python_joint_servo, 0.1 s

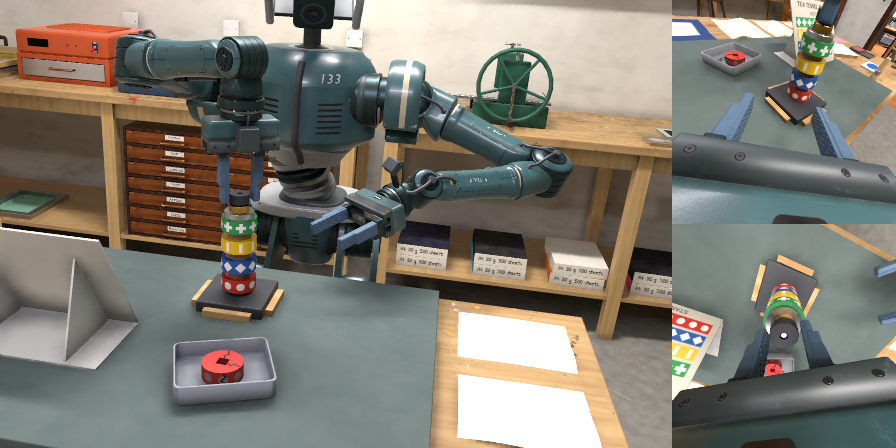R joints 106 6 -91 63 -77 98 -157, 525 -3 211, 1 0 -100, -57 82 -1, 39. L joints 30 70 -49 134 25 -19 -139, 446 133 130, 69 -67 -25, -70 -72 -1, 70. Torso joints 356. Base. Camera 1483 294 546, -93 -14 -35, -17 98 6
right.servo_j([1.843, 0.111, -1.585, 1.107, -1.342, 1.704, -2.736])
right.gripper.move(0.039)
left.servo_j([0.518, 1.214, -0.854, 2.332, 0.439, -0.337, -2.423])
left.gripper.move(0.070)
torso.move(0.356)
base.move(0.000, 0.000, 0.000)

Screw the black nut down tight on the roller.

right.servo_j([1.850, 0.109, -1.597, 1.104, -1.332, 1.700, -2.494])
right.gripper.move(0.000)
